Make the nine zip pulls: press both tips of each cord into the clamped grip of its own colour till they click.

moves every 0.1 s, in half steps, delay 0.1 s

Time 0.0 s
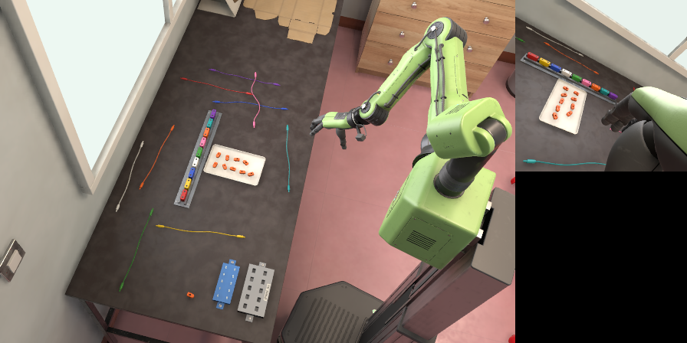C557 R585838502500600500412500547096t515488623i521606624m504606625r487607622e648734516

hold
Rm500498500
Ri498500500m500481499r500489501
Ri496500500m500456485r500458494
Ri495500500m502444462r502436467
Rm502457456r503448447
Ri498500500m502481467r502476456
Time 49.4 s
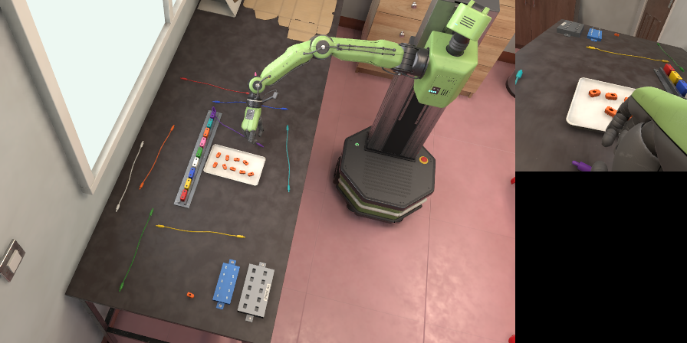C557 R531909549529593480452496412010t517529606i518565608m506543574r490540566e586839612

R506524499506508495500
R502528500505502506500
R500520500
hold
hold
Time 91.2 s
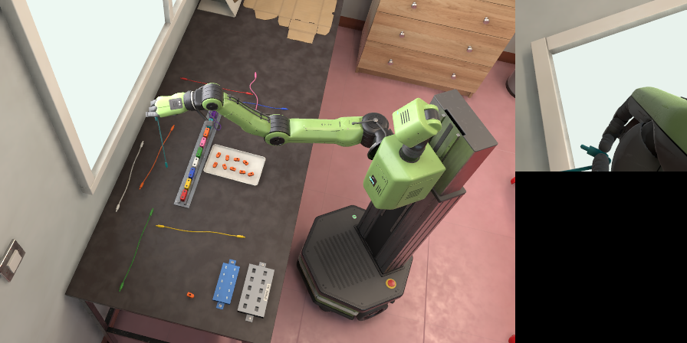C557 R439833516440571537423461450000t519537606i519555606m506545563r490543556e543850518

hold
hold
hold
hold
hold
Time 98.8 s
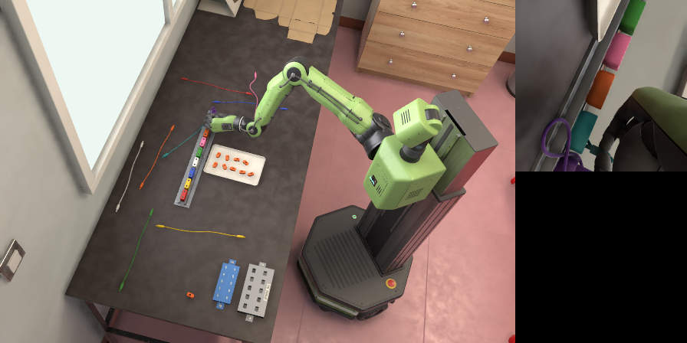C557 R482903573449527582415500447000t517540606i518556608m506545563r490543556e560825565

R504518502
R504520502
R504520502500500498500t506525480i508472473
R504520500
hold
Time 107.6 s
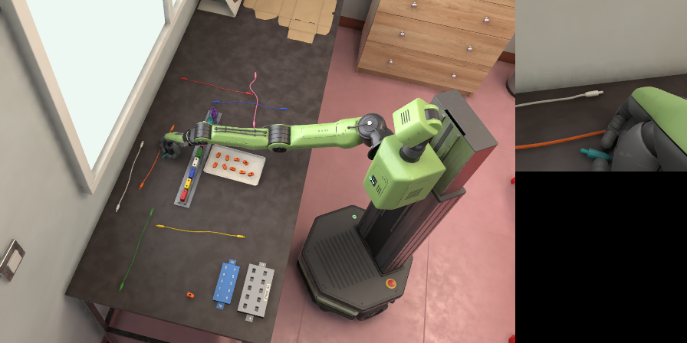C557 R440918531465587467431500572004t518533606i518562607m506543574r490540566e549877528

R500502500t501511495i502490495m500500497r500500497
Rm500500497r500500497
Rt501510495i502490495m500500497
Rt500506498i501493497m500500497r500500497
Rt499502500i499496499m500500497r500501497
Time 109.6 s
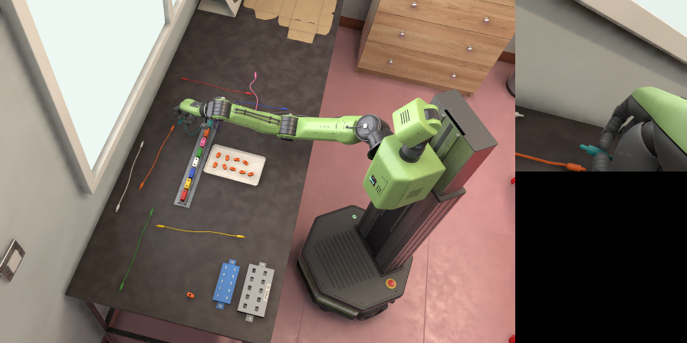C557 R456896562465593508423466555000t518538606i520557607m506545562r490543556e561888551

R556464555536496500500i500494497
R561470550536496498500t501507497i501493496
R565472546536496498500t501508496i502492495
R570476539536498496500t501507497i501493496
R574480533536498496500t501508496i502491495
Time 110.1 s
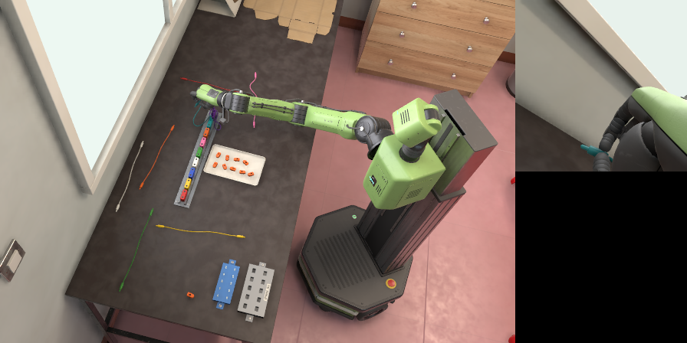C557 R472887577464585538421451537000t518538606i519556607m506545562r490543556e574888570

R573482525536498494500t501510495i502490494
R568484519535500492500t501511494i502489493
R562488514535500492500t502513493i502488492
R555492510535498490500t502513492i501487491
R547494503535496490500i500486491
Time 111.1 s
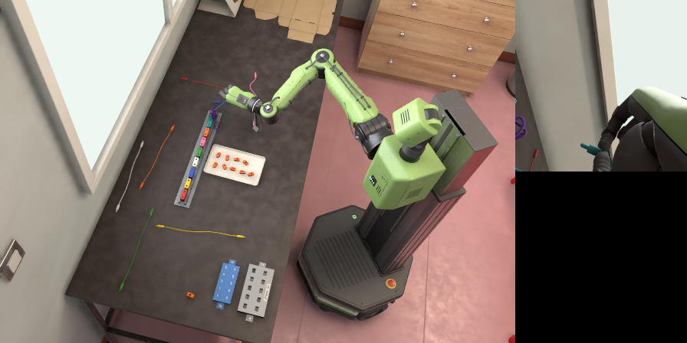C557 R499880584467549581413451494000t518539605i520556608m506545562r490543556e588842594

R479516474524480483500t502507497i501492495
R473518473522478482500t501505497i501493496
R469520471520476480500
R465520471520476480500
R462520468518476480500t501507497
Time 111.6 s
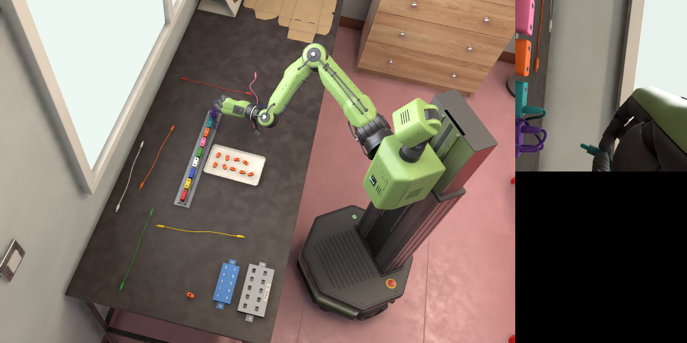C557 R493884577458536583410470467000t519538606i519556607m506545562r490543556e578827585

R462520466518476480500
R462520468516476480500t501508496i502492495
R465520469516478482500i502493496
R473524475512484485500t500507497i501493496
R482530482507490489500t500506497i501494497
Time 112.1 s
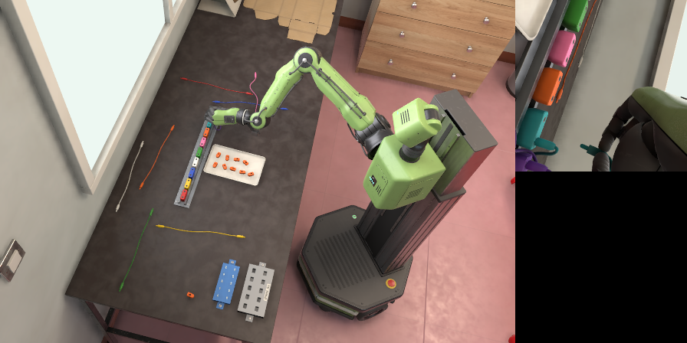C557 R482890569446531578417493445000t519538606i519556608m506545562r490543556e568820574

R491534491i500494497
R496534496500502498500
R500520500500502500500
hold
hold
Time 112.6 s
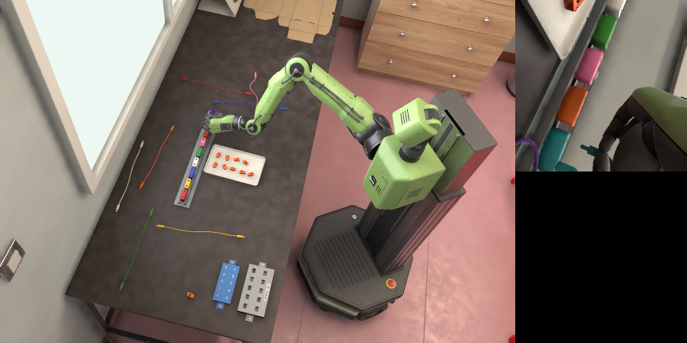C557 R479898567445531577418499442000t518538606i519556608m506545562r490543556e562821566

R500500500
hold
hold
hold
hold
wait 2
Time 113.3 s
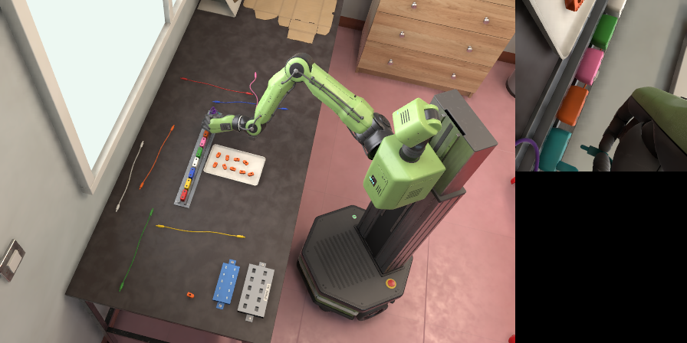C557 R479898567445531577418499442000t518538606i519556608m506545562r490543556e562821566

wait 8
R502504500500500498500t501509495i502491495
R502508500500498496500
R502512500t501510495
R500516500500500498500
R500514500
R500510500
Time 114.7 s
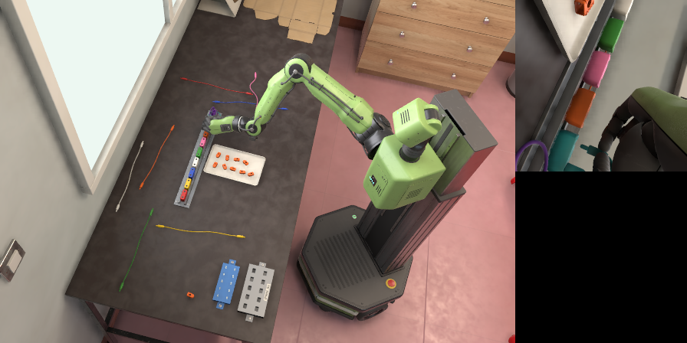C557 R480901567445533577419501442000t518539606i519556608m506545562r490543556e561822565

R502508500
R502508500
R500506500498500500500t502512493i502488492
Rt502514492i502486491
R502504500500500500500t503516490i503484490
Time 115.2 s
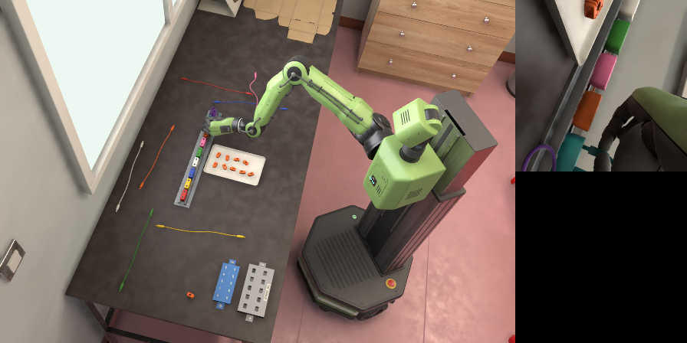C557 R480902567446533577418500442000t517539606i519556608m506545562r490543556e560822564

Rt503518488i504483488
Rt503520487i504481486
Rt504524483i505477482
Rt506527478i507474478
R502506498t506528477i507473477
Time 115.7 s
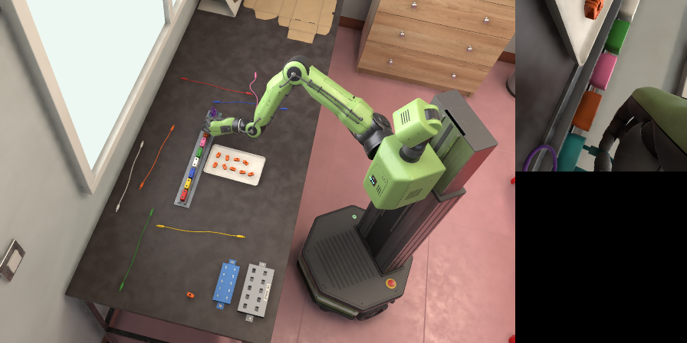C557 R480902567446533577418500442000t517539606i518556608m506545562r490543556e560822564

R502508500i507473476
R502510500
R502514500
R504516500500500498500
R504518502500502498500
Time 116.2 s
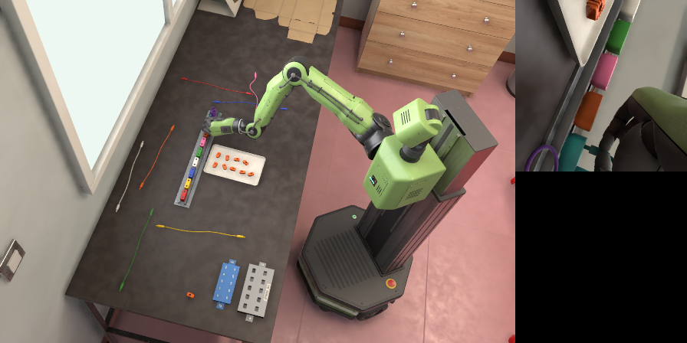C557 R480903567446532578418500443000t517540606i518557609m506545562r490543556e559823563

R504520502
R504520502
R504520502
hold
R502518500
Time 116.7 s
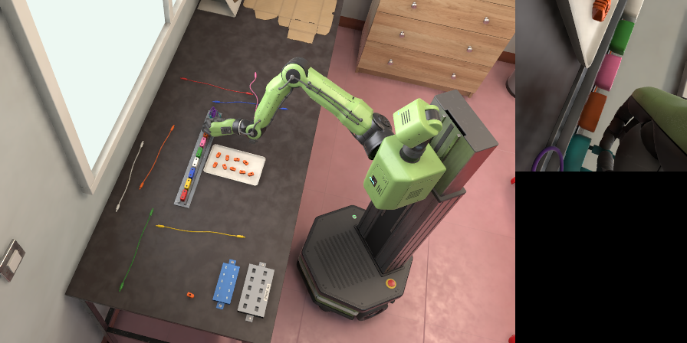C557 R480904567446532578417499444000t515542605i518558609m506545562r490543556e558824562

hold
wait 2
R504516502
hold
R506516503
R506518503
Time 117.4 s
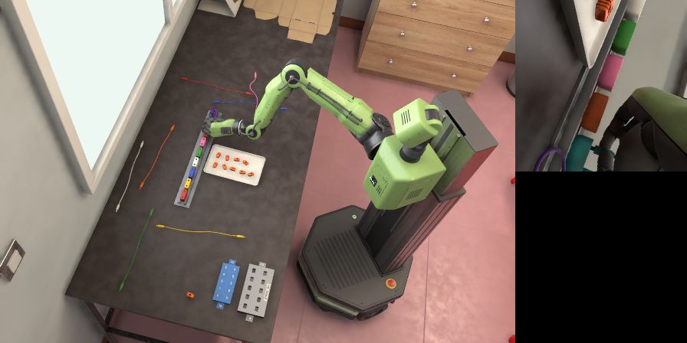C557 R480904567446532578417499444000t515542605i518558609m506545562r490543556e558824562

hold
R504518502
hold
R504520502
R504520502500500496500
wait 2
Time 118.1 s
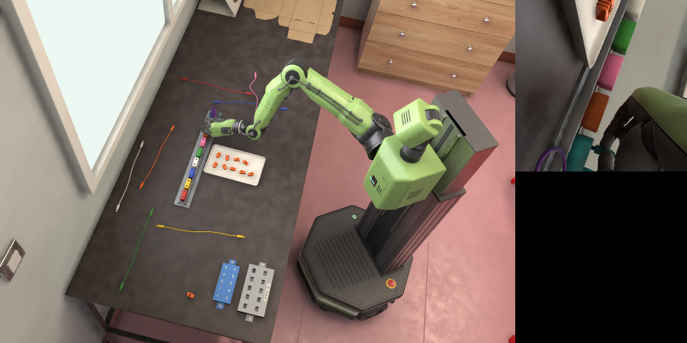C557 R481904567447532578417499444000t514543605i518559609m506545562r490543556e558824562

hold
R506520503
hold
R506522503
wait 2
R506522501
R506524501
hold
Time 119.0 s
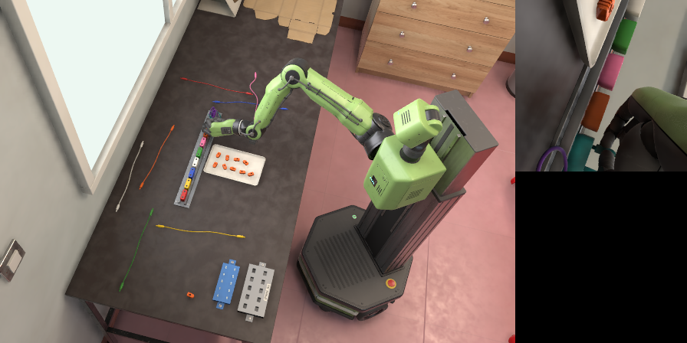C557 R481905567447532578417499444000t514543605i518560608m506545562r490543556e558824562

R504520502
hold
hold
hold
hold
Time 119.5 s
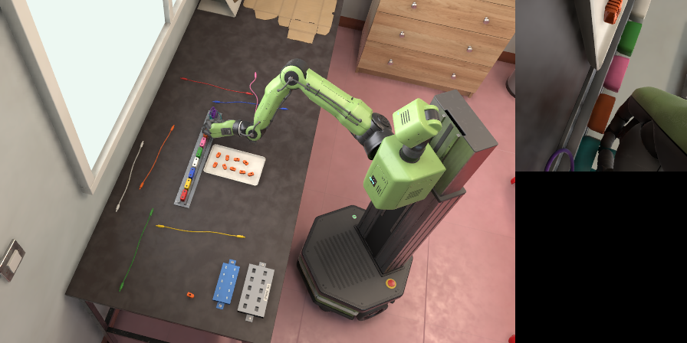C557 R481906567447533578417499444000t515543605i518560608m506545562r490543556e558825562

hold
hold
hold
hold
hold
hold
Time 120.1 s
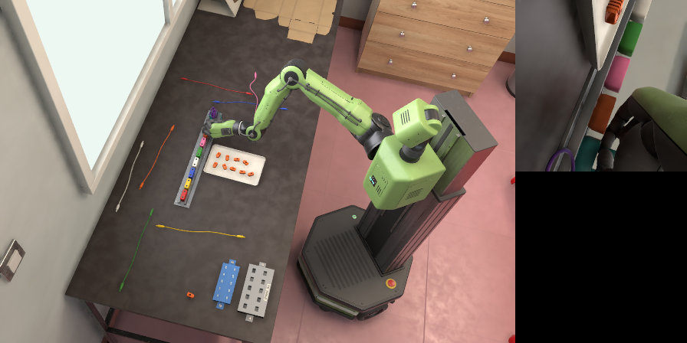C557 R481906567447533578417500444000t516543605i518560608m506545562r490543556e558825562

R504502502
R504496502i507470478
Rt505517487i506475483m500499503r500499502
Rt502502496i502491494m500498507r500499505
Rt501488501i500503499m500500508r500497509
Rt500486501i499505499m500500509r500498508
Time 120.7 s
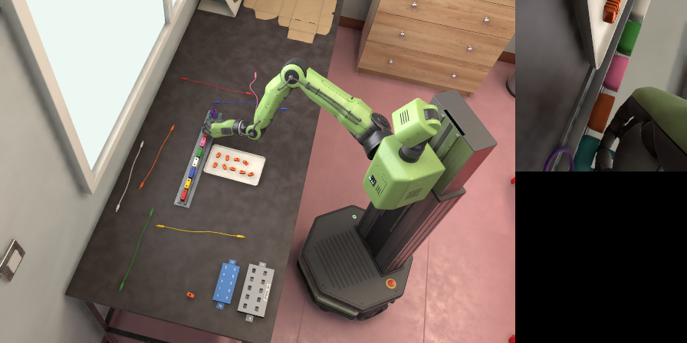C557 R481906567447533578417500444000t517543605i518560608m506544565r490542558e558824563

Rt499485503i499506500m500500506
Rt499494501
Rt500499500i500502500r500500501
Ri500501500
Ri500499500
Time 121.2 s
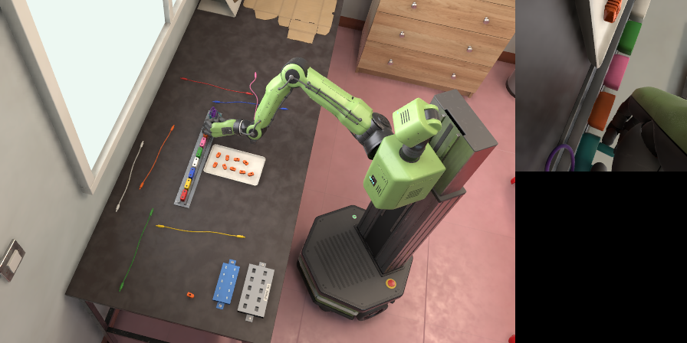C557 R482906568447533578417500444011t517529607i517566608m506544574r490540565e559824563

Ri500498500
hold
hold
R512486483500498500500
R523472467498494500500
R522458462492492499500
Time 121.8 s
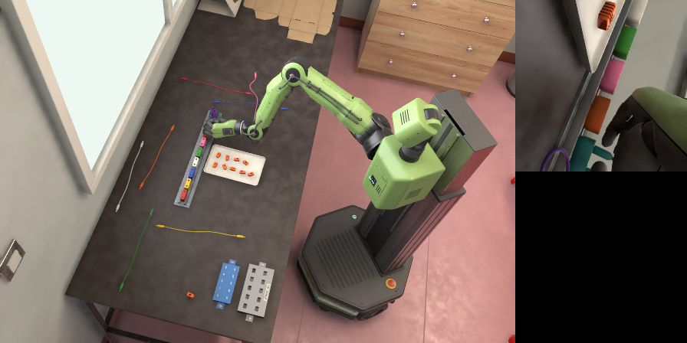C557 R483904565446533577418500443010t518529606i517565608m506544574r490540566e559823563

R516452460486490499500
R509458451478490500500
R506468443472492501500
R506476445474492501500
R505482455480494500500
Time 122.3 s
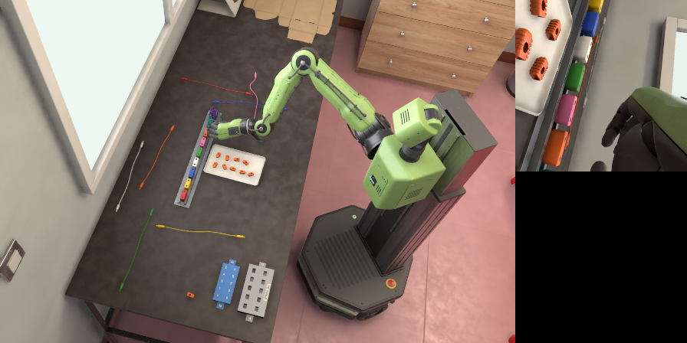C557 R486894552440546565423489437010t518529606i517565608m506544574r490540566e566817569

R503490474
R499494490496500500500
hold
R500498500500500500500
B501500499
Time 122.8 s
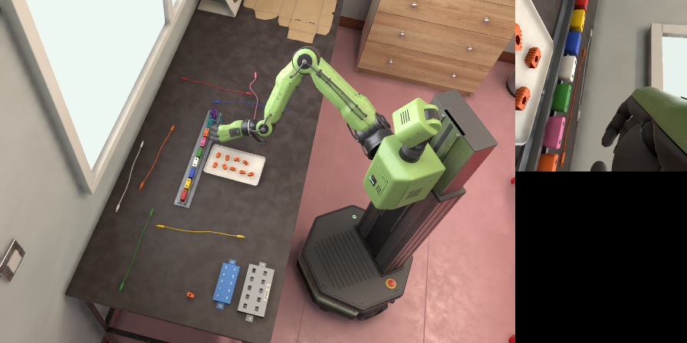C557 R487893547439551561424484437010t518529606i517565608m506544574r490540566e567814568

R500500500 B509500496
B524500490
B540499483
B549499478
R496504500 B551499479
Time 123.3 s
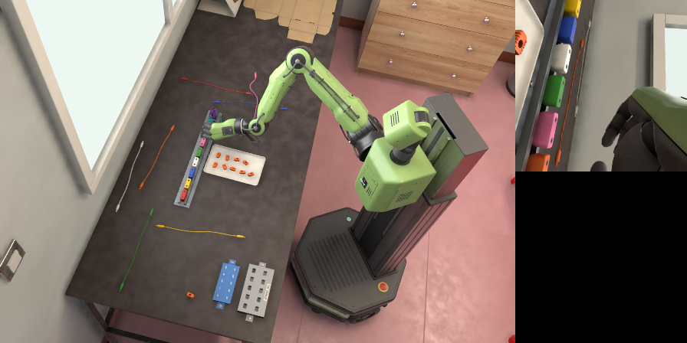C557 R478893549441550563422484439010t518529606i517565608m506544574r490540566e560814568

B546499482
R502498500 B534500485
B517500493
hold
hold
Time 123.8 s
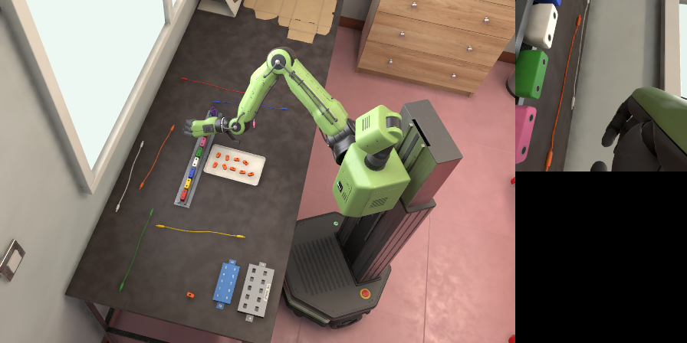C557 R464893552444551566419485443010t518529606i517565608m506544574r490540566e546814566

hold
hold
hold
hold
R511494509498506504500
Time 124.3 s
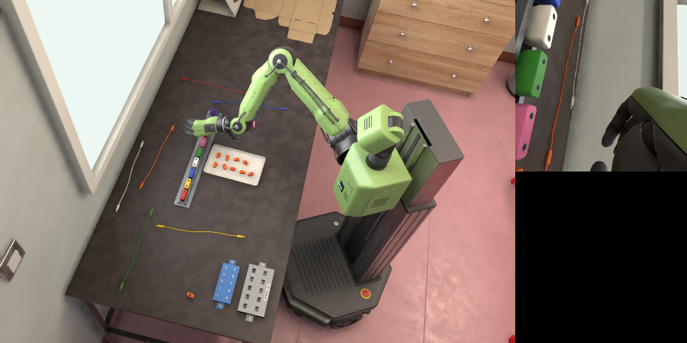C557 R465893552444551566419484443010t518529606i517565608m506544574r490540566e546814567

R522490520497514510500
R533486529495520515500
R540482534494524517500
R544478538492526519500
R547476541492530519500
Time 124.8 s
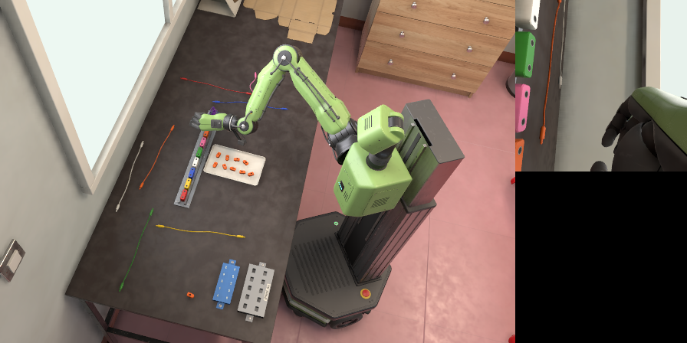C557 R472889559449547572414472458010t518529606i517565608m506544574r490540566e551818573

R549476543492530519500
R548476541490530517500
R544474540486530516500
R538474538484530516500
R528476533479526512500
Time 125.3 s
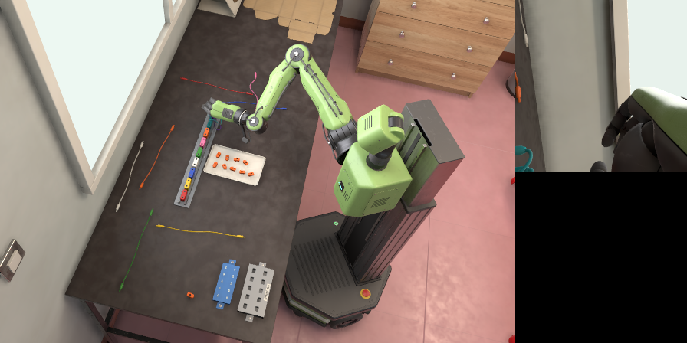C557 R485882570463549579412455487010t518529606i517565608m506544574r490540566e564831586

R512480523477522508500
R493488511472516505500
R476490498472512501500
R458494486470510499500
R448494479468508497500
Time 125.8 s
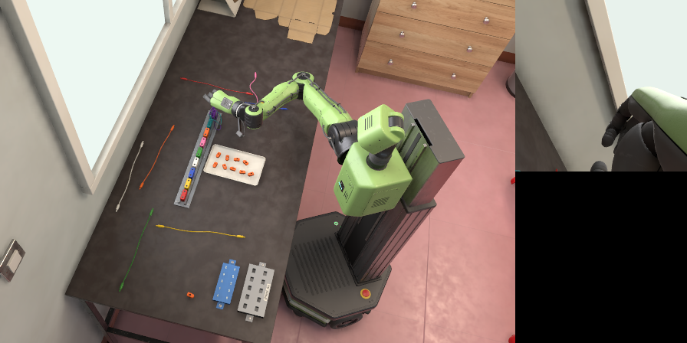C557 R485879573474567570414452514010t518529606i518565608m506544574r490540566e572869589

R437496472467506493500
R432498467467502491500
R429500459467500489500
R429502455467500489500
R426504449467498489500
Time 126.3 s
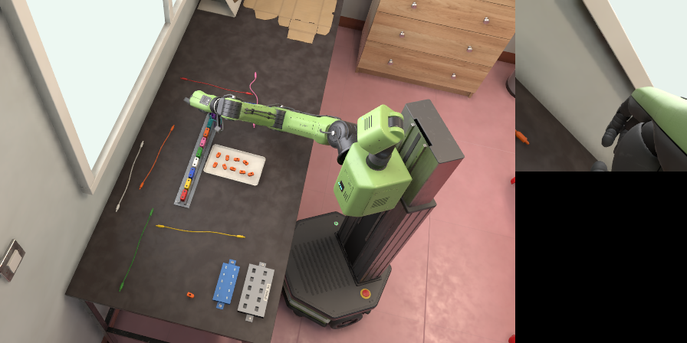C557 R467880562483587545411467531010t518529606i518565608m506544574r490540566e551891563

R424508446467498489500
R425514437467498489500
R429520431469498491500
R436526428473496493500
R440534426476498497500
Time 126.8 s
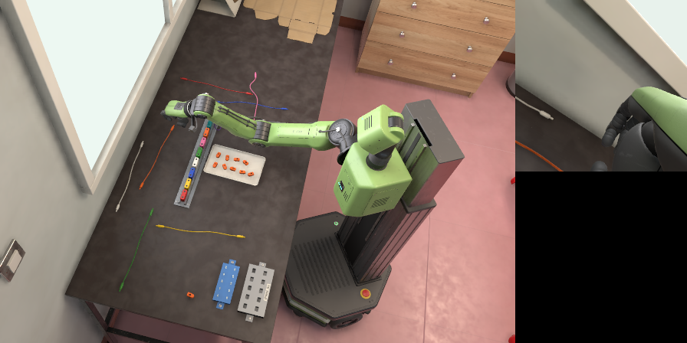C557 R448884545492598516408487536010t518529606i517565608m506544574r490540566e533886540

R444540423476500498500
R448542421478500500500
R452542421480500502500
R454544420480500502500
R455546418480500502500
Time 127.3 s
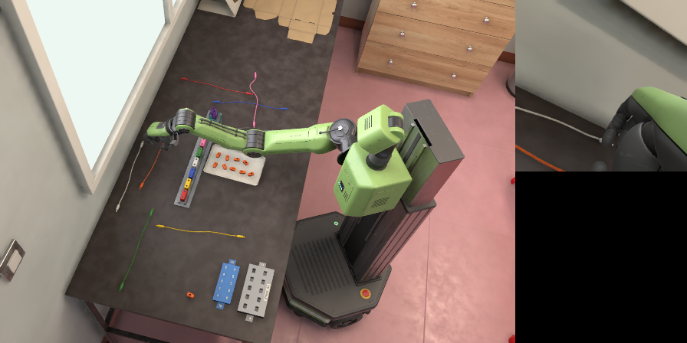C557 R434895523494600495407496537010t518529606i517565608m506544574r490540566e526881524

R459546418480500504500
R464544419483500506500
R466544425483500506500
R473540434484500504500
R481536448488500503500
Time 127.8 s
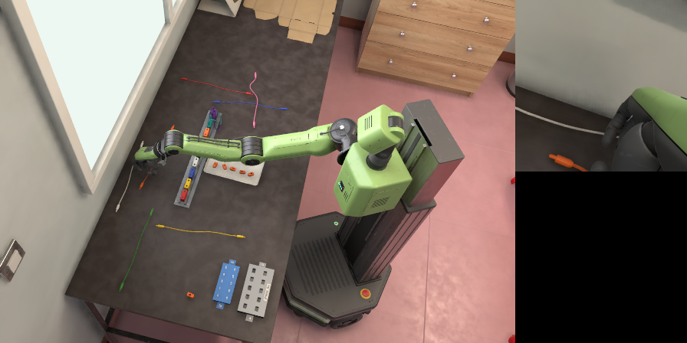C557 R423908501491597478407500537010t518529606i517565608m506544574r490540566e523876512

R489534471
R497532490
R500520500
hold
hold
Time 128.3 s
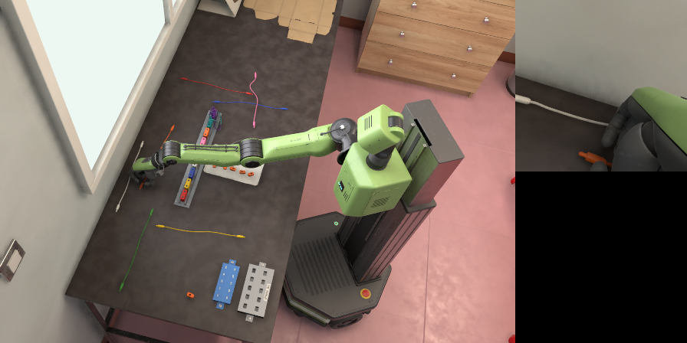C557 R421915496490596474407500537010t518529606i517565608m506544574r490540566e523874508

hold
R500506500
R500512500498502500500
R500512500
R500510500t500503500i500497500
R500510500t500503499i501497499
